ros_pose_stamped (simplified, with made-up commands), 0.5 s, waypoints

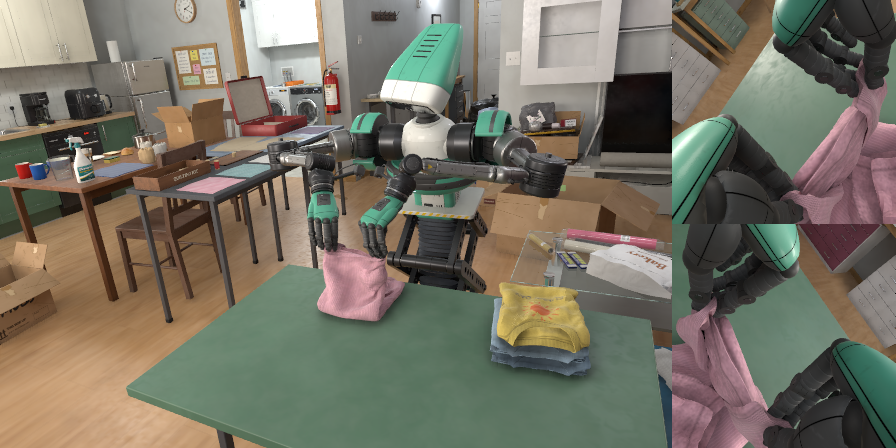R 580 -95 156, 3 1 -100, 87 50 3, 1, tips 15 35 125, 20 52 126, 4 50 127, -12 46 122, -28 49 110. L 583 25 156, 3 0 -100, -87 50 -3, 0, tips 13 -36 126, 17 -51 125, 3 -49 126, -13 -47 122, -28 -48 109. Base. Camera 1558 480 628, -82 -47 -34, -47 88 -9
right_pose: {position: {x: 0.5798, y: -0.0947, z: 0.1560}, orientation: {x: 0.501, y: 0.865, z: 0.012, w: 0.012}}
right_gripper: {position: 0.0013}
right_thumb: {thumb_x: 0.0146, thumb_y: 0.0348, thumb_z: 0.1253}
right_index: {index_x: 0.0196, index_y: 0.0518, index_z: 0.1259}
right_middle: {middle_x: 0.0043, middle_y: 0.0504, middle_z: 0.1267}
right_ring: {ring_x: -0.0122, ring_y: 0.0464, ring_z: 0.1215}
right_little: {little_x: -0.0280, little_y: 0.0491, little_z: 0.1097}
left_pose: {position: {x: 0.5827, y: 0.0251, z: 0.1561}, orientation: {x: -0.501, y: 0.865, z: -0.007, w: 0.014}}
left_gripper: {position: 0.0000}
left_thumb: {thumb_x: 0.0133, thumb_y: -0.0361, thumb_z: 0.1257}
left_index: {index_x: 0.0168, index_y: -0.0510, index_z: 0.1255}
left_middle: {middle_x: 0.0030, middle_y: -0.0489, middle_z: 0.1261}
left_ring: {ring_x: -0.0126, ring_y: -0.0473, ring_z: 0.1221}
left_little: {little_x: -0.0281, little_y: -0.0485, little_z: 0.1087}
base: {forward: 0.0000, left: 0.0000, turn_left: 0.000}

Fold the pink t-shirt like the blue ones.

right_pose: {position: {x: 0.5805, y: -0.0943, z: 0.1539}, orientation: {x: 0.501, y: 0.865, z: 0.011, w: 0.011}}
right_gripper: {position: 0.0000}
right_thumb: {thumb_x: 0.0171, thumb_y: 0.0587, thumb_z: 0.1166}
right_index: {index_x: 0.0196, index_y: 0.0385, index_z: 0.1207}
right_middle: {middle_x: 0.0046, middle_y: 0.0422, middle_z: 0.1225}
right_little: {little_x: -0.0278, little_y: 0.0495, little_z: 0.1096}
left_pose: {position: {x: 0.5834, y: 0.0253, z: 0.1544}, orientation: {x: -0.501, y: 0.865, z: -0.006, w: 0.013}}
left_gripper: {position: 0.0005}
left_thumb: {thumb_x: 0.0174, thumb_y: -0.0615, thumb_z: 0.1164}
left_index: {index_x: 0.0191, index_y: -0.0362, index_z: 0.1200}
left_middle: {middle_x: 0.0044, middle_y: -0.0416, middle_z: 0.1220}
left_ring: {ring_x: -0.0126, ring_y: -0.0472, ring_z: 0.1221}
left_little: {little_x: -0.0280, little_y: -0.0484, little_z: 0.1087}
